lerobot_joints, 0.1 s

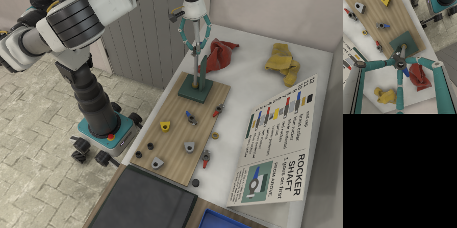R joints 128 -2 -96 93 115 -81 -33, 501 204 254, 11 2 -99, -57 82 -5, 25, tips 0 -18 198, 19 11 200, -14 9 198. Torso joints 281. Camera 843 -463 937, -33 45 -83, 85 53 -5
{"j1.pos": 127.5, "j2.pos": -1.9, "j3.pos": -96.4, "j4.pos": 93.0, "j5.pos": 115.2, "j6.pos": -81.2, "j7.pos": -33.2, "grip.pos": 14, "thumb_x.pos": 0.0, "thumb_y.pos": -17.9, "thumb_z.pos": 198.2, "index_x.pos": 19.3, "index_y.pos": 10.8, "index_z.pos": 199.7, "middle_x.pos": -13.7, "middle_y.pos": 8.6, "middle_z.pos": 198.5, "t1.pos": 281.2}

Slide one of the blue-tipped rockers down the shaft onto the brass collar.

{"j1.pos": 126.2, "j2.pos": -2.0, "j3.pos": -97.8, "j4.pos": 94.7, "j5.pos": 113.5, "j6.pos": -79.3, "j7.pos": -32.0, "grip.pos": 6, "thumb_x.pos": 1.0, "thumb_y.pos": -10.9, "thumb_z.pos": 197.2, "index_x.pos": 2.3, "index_y.pos": -0.2, "index_z.pos": 193.7, "middle_x.pos": -4.7, "middle_y.pos": 6.6, "middle_z.pos": 196.4, "t1.pos": 281.2}
